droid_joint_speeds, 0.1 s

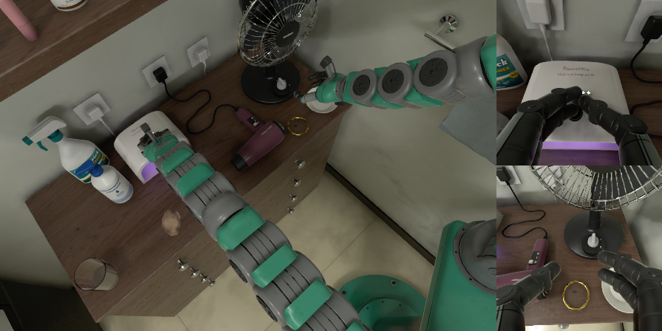R joints 16 3 6 33 41 -6 45, 638 -424 179, 70 -30 -65, -40 -92 0, 44, tips 0 -31 145, 12 30 146, -12 30 146. L joints -2 25 -12 5 7 10 89, 991 -135 117, 74 -34 -58, -42 -91 0, 0, tips 0 8 145, 12 -5 147, -12 -8 147. Camera 497 150 903, 23 -37 -90, -90 -42 -6

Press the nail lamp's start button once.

[0.00, 0.00, 0.00, 0.00, 0.00, 0.00, 0.00, 0.65, 0.000, 0.000, 0.000, 0.000, 0.000, 0.000, 0.000, 0.000, 0.000, 0.00, 0.00, 0.00, 0.01, 0.01, -0.01, 0.00, 1.00, 0.000, 0.039, 0.002, 0.000, 0.000, 0.000, 0.000, -0.020, 0.002]
